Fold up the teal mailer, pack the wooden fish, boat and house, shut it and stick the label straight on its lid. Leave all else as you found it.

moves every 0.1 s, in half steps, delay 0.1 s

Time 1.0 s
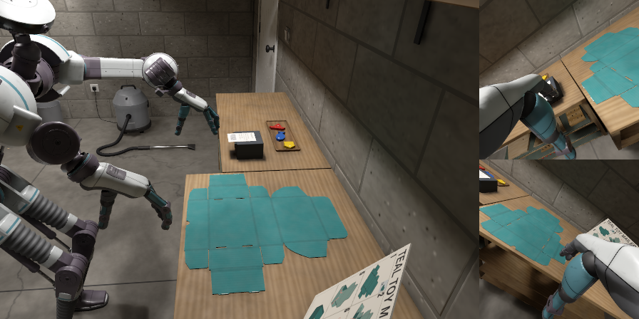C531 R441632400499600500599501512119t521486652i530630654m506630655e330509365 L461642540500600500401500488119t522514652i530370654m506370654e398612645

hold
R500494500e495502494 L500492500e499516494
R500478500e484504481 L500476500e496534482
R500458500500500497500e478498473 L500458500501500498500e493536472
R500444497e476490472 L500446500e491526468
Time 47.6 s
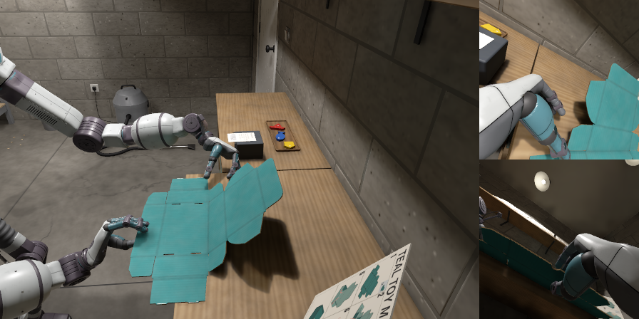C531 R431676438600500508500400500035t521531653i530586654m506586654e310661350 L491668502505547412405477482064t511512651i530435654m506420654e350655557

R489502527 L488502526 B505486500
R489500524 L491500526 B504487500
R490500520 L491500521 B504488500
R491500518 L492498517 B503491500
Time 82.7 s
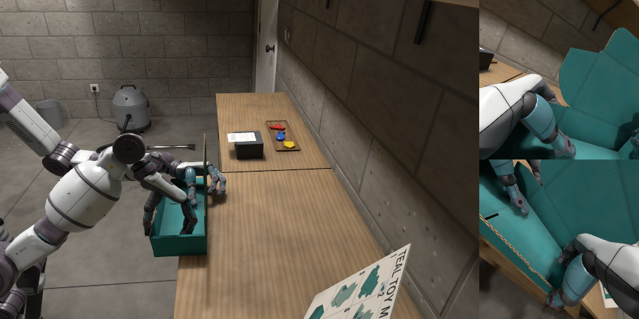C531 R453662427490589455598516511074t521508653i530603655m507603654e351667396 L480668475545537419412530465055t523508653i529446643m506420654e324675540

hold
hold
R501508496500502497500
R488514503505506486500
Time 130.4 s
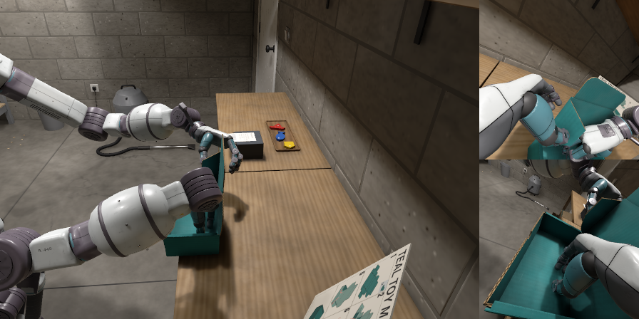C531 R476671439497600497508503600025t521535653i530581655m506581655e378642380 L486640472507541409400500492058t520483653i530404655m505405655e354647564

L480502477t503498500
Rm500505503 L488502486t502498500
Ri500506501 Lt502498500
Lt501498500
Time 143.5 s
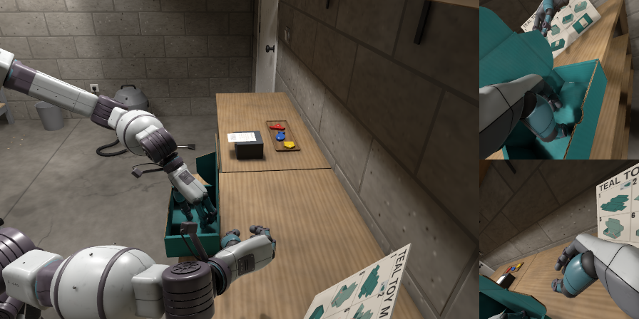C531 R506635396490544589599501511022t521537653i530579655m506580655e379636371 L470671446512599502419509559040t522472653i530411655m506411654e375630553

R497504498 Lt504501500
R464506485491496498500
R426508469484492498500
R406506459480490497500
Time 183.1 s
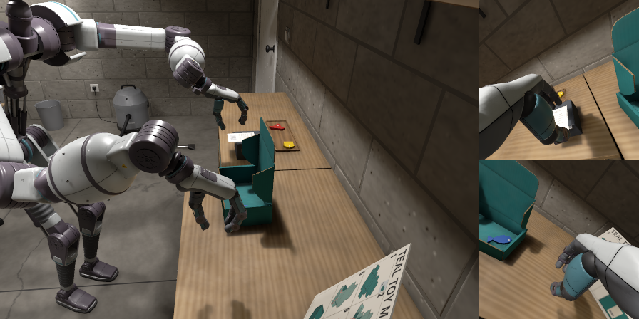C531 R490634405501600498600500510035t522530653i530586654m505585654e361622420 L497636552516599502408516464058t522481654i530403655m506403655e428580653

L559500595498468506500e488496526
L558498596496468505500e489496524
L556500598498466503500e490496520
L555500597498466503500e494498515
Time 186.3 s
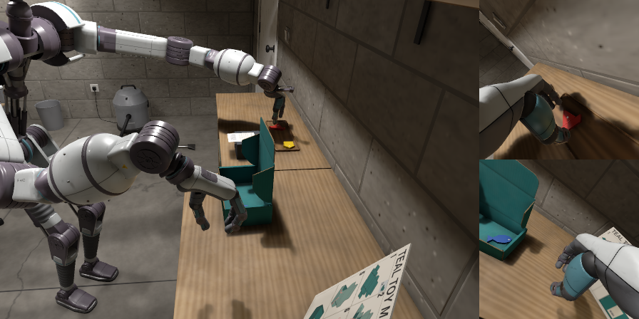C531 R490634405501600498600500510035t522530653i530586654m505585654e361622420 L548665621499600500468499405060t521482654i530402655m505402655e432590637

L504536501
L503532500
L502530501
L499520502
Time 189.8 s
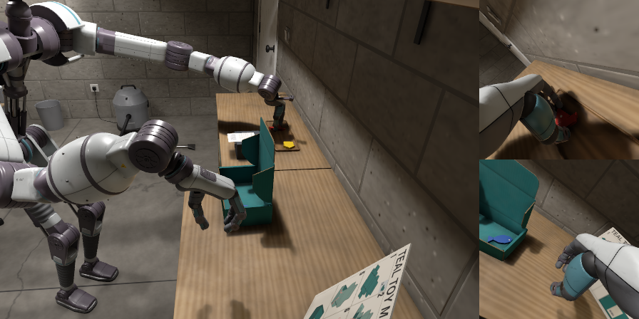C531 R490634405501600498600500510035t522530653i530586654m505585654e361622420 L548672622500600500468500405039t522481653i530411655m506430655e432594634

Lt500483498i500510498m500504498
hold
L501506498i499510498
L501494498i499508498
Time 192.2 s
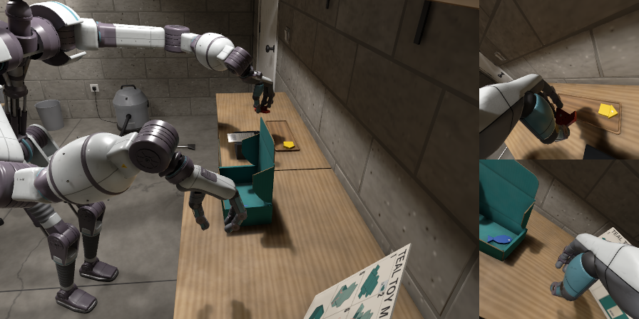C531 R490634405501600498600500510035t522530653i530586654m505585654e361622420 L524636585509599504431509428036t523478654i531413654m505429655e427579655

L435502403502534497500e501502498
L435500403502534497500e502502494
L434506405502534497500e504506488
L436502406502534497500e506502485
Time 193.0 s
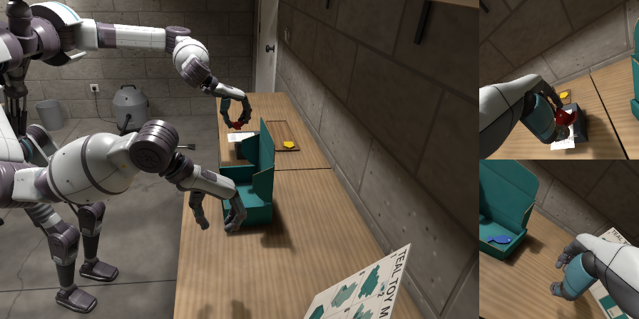C531 R490634405501600498600500510035t522530653i530586654m505585654e361622420 L497636545518598503407519469036t523478654i531413654m505429655e430580648

L434506408502534497500e513504467
L436510409502534497500e513506462
L439514409502532494500e511508458
L442518408502532494500e511510456
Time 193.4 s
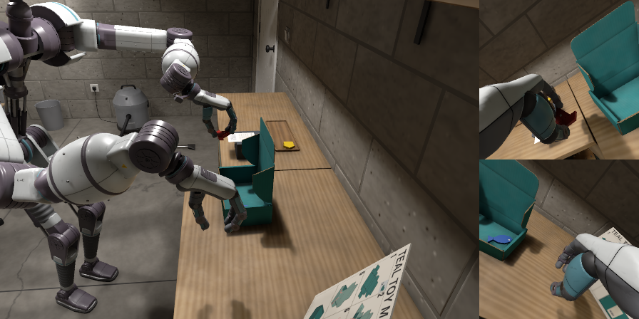C531 R490634405501600498600500510035t522530653i530586654m505585654e361622420 L485637528522598501403522490036t523478654i531413654m505429655e432581642

L460518410502536497500e510508457
L487516415502538501500e511504463
L510510414500538503500e509498464
L521506416498538503500e508496466
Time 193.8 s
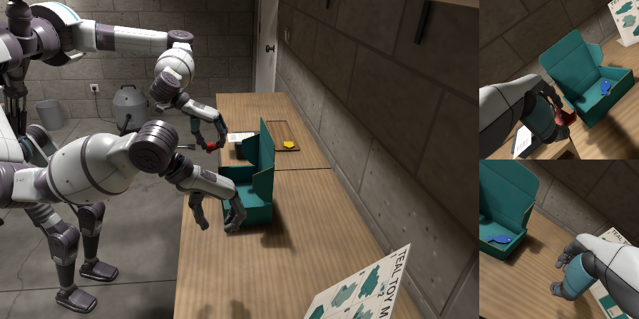C531 R490634405500600498600500510035t522530653i530586654m505585654e361622420 L479641507523597497405523519036t523478654i531413654m505429655e435582631

L527504415498540503500e507494465
L527506415498540503500e508496463
L527504415499540502500e509496459
L530508417499540502500e508496456
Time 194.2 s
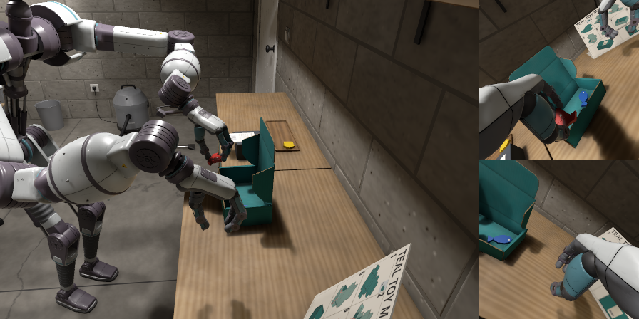C531 R490634405501600498600500510035t522530653i530586654m505585654e361622420 L484642489519598491413521546036t523478654i531413654m505429655e437580621

L549520432501540506500e505496456
L567536451502538507500e504496455
L577548468504532511500
L573558480506524512500
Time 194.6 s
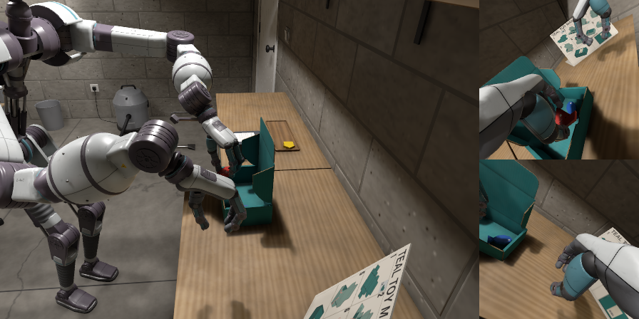C531 R490634405501600498600500510035t522530653i530586654m505585654e361622420 L495649477511599491428514568036t523478654i531413654m505429655e439579610

L562564491509512512500
L547568501510502510500
L528564503507500508500e496524462
L513556502504500505500e495520476
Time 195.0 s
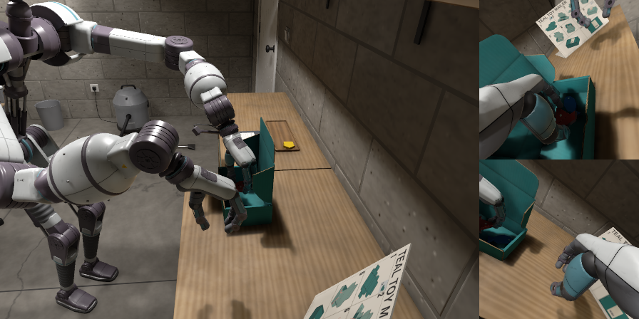C531 R490634405501600498600500510035t522530653i530586654m505585654e361622420 L504663476502600497431504572036t523478654i531413654m505429655e438584600

L508550503503498502500
L504548501t498486498
L502532501
L500512500500500500500
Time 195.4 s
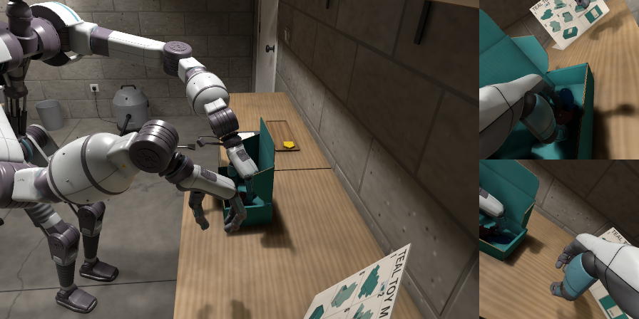C531 R490634405501600498600500510035t522530653i530586654m505585654e361622420 L505671476501600498431502572036t522478654i531414654m505429655e437588597

hold
hold
Lt499489498i499505499m501504498
Lt500496500i499502500m500502500
Lt500501500i500499500m500499500
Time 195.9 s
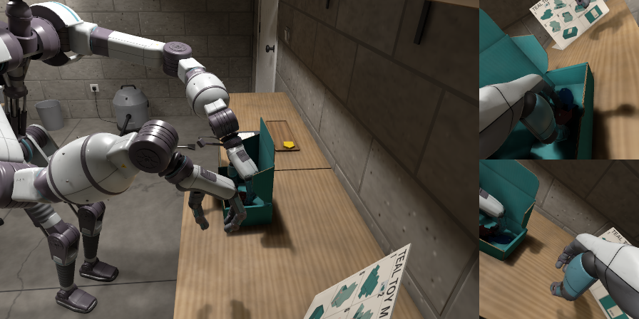C531 R490634405501600498600500510035t522530653i530586654m505585654e361622420 L505671476501600498431502572036t522478653i531413654m505428655e437588597

hold
Lt500501500i500499500
L500502500m500499500
Lt500502500i500497500m500497500
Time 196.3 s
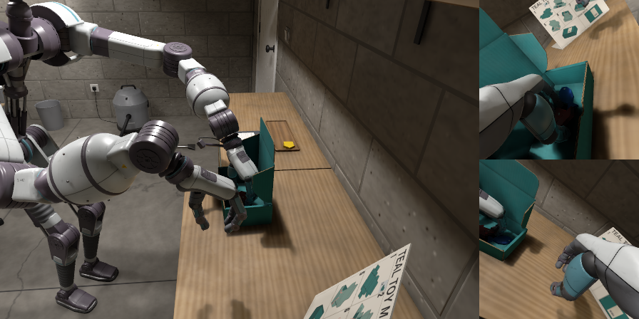C531 R490634405501600498600500510035t522530653i530586654m505585654e361622420 L505672476501600498431502572040t522480654i531411654m505427655e437588596

Lt500505500i499493500m500491499
Lt499508500i499488500m501485499
Lt499510499i499489500m501482499
Lt499508499i499494500m501486500
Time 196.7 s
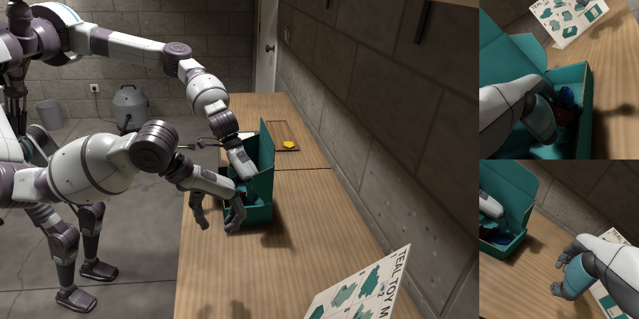C531 R490634405501600498600500510035t522530653i530586654m505585654e361622420 L505672476501600499431502572056t522485654i530402655m505415655e437588596

Lt499505499i500499500m500491500
Lt499502500i500501500
Lt500497500i500502500
L500498500t500494501i500502500
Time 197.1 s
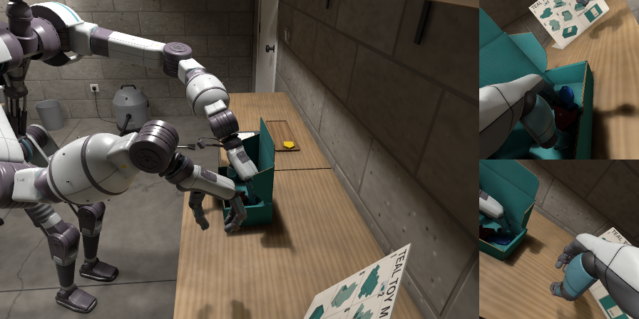C531 R490634405501600498600500510035t522530653i530586654m505585654e361622420 L505672476501600498431502572070t521491653i530399654m506403655e437588596

L500488500t500494501i500503500
L500476500498500499500t500495500i500503500
L497458500497500498500t500496500
L494446501496500495500t500497500e507468520
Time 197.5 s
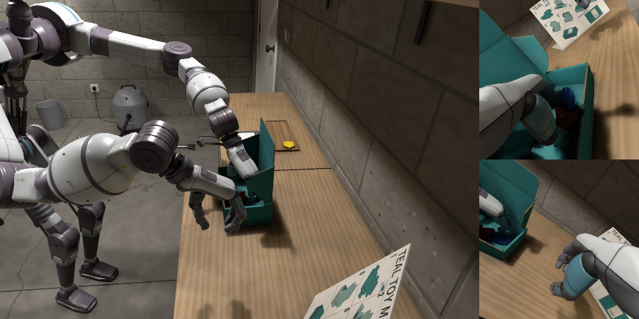C531 R490634405501600498600500510035t522530653i530586654m505585654e361622420 L505670476501600498431502572062t521485653i530402654m506403655e438587597

L484432501493500492500t500498500
L470426500492500491500
L452426507488492489500t500499500
L436430514487484488500
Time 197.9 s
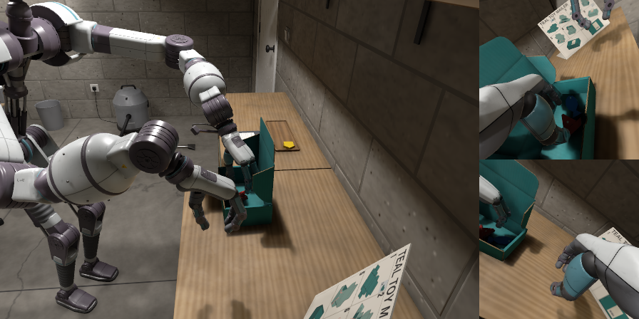C531 R490634405501600498600500510035t522530653i530586654m505585654e361622420 L502657476507600494431509572059t521482653i530403655m506403655e439581604

L425442529490474490500e497492563
L427452540493466492500e496496552
L444470558496462495500e494500548
L463488575500462497500e492504547
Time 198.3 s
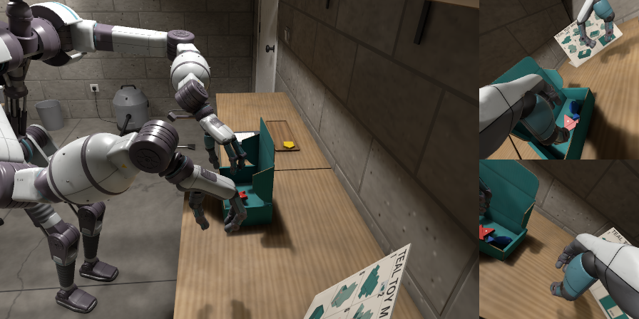C531 R490634405501600498600500510035t522530653i530586654m505585654e361622420 L488643481516598488421521557058t521482653i530403655m506403655e438579617

L474498583501460498500e493506545
L478500586501460498500e493506540
L476500587503460500500e492506537
L478494586503460500500e492500534
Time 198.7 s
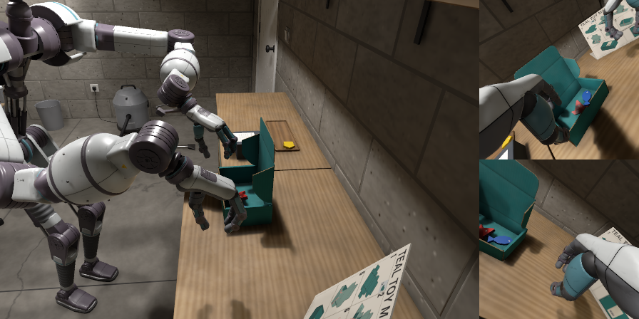C531 R490635405500600498600500510035t522530653i530586654m505585654e361622420 L482641498522597491408523533058t521482653i530403655m506403655e436580628

L484496584503462500500e492500534
L502494584502468501500e491498536
L535488579502478504500e489488544
L566486578504488508500e488482549
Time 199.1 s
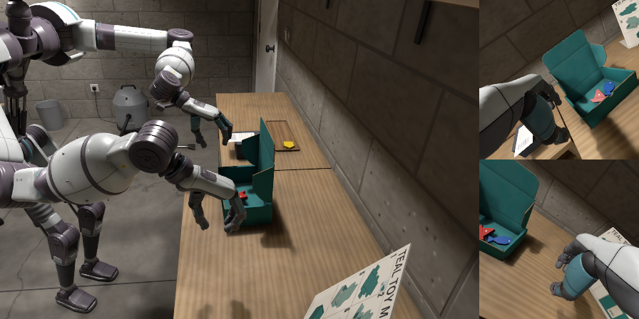C531 R490634405501600498600500510035t522530653i530586654m505585654e361622420 L479639515524597496403524508058t521482653i530403655m506403655e434581636

L585484577503494510500e487478550
L585490577500494510500e486484545
L586492575500494507500e485488544
L586496575500496507500e485490536
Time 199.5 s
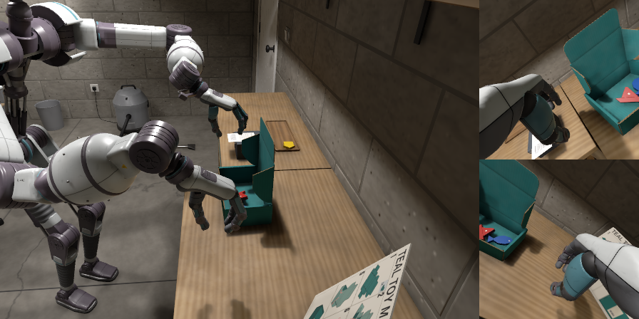C531 R490634405501600498600500510035t522530653i530586654m505585654e361622420 L497636534517598499402517501058t521482653i530403655m506403655e431576648

L583500576501496508500e487492533
L585500577500494507500e491492526
L586500575500494507500e493494520
L586496575500496507500e494492515
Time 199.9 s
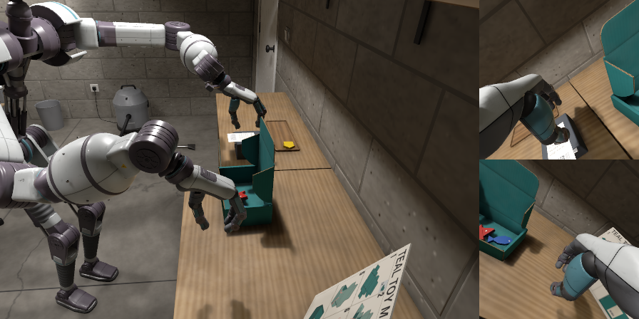C531 R490635405501600498600500510035t522530653i530586654m505585654e361622420 L512636547512599500401512498058t521482653i530403655m506403655e429575653

L583498576500496507500e496494509
L583504576500494507500e498498503
L583512573498494506500e501502496
L581524572501496506500e504508488
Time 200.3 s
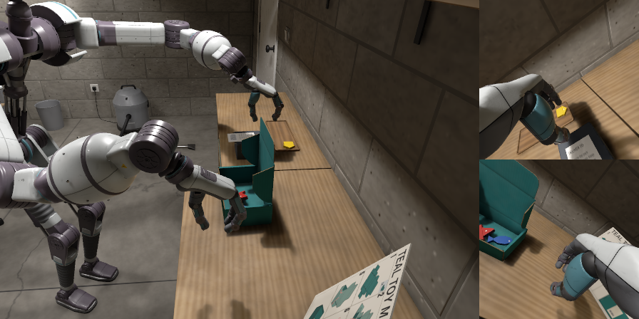C531 R490634405501600498600500510035t522530653i530586654m505585654e361622420 L532636565505600500400505494058t521482653i530403655m506403655e428574654

L580534570501496506500e507514480
L573540566499496504500e511516476
L552532547500496503500
L529518525
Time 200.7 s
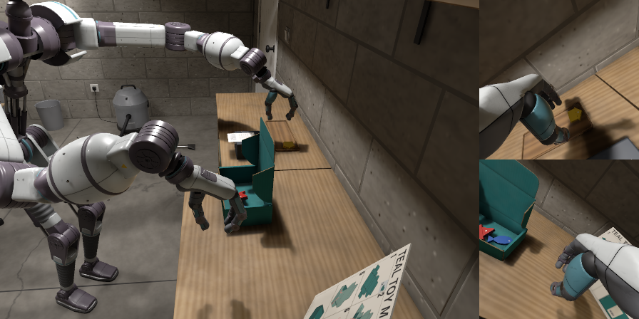C531 R490634405501600498600500510035t522530653i530586654m505585654e361622420 L548643580500600500400500491058t521482653i530403655m506402655e430576649

L511506508
hold
hold
L498502499500500500500
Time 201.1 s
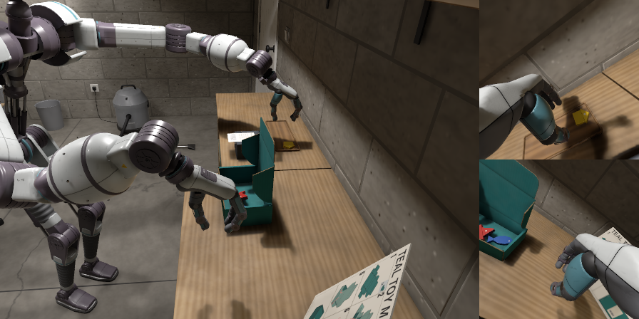C531 R490634405501600498600500510035t522530653i530586654m505585654e361622420 L550644582500600500400500491058t521482653i530403655m506402655e430577649

hold
L501502498t500502500i500498500m500498500
L501510496t500505500i500495500m500495500
L499520492t500509500i500491500m500492500
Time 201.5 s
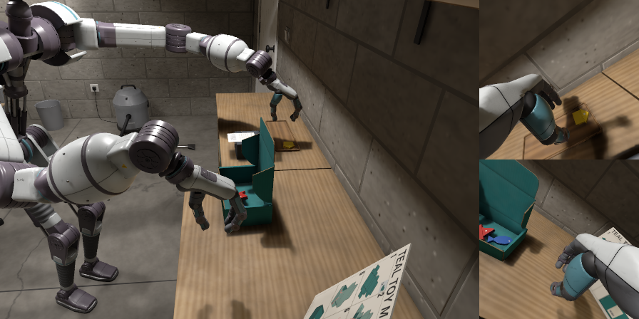C531 R490634405501600498600500510035t522530653i530586654m505585654e361622420 L550645581500600500400500491060t521482653i530402655m506401655e430577648

L498526489t500510500i500490500m500490500
L500526487t500511500i500489500m500489500
L500526487500500497500t500511500i500489500m500489500
L498526489t500509500i500492500m500491500
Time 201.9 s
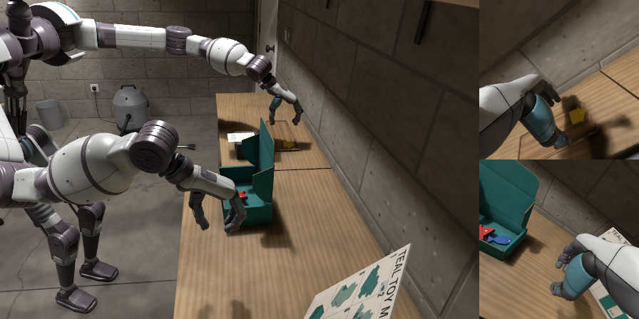C531 R490634405501600498600500510035t522530653i530586654m505585654e361622420 L550649580500600500400500491082t521493653i530390655m505391655e431579647

L498526489
L500526490i500498500
L500526490
L500526490
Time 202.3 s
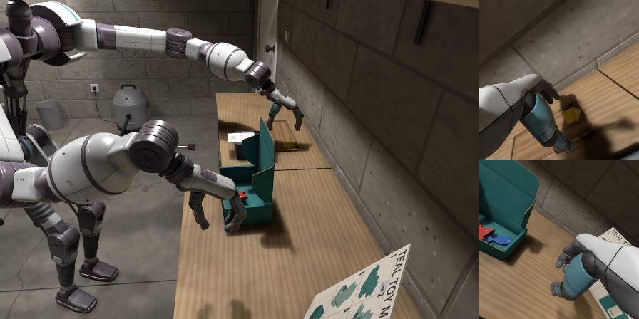C531 R490634405501600498600500510035t522530653i530586654m505585654e361622420 L549655577501600500400501491099t521502653i530382655m505382655e431582645

L498526489e503506490
L498526489
L500526490
L499530492501500498500
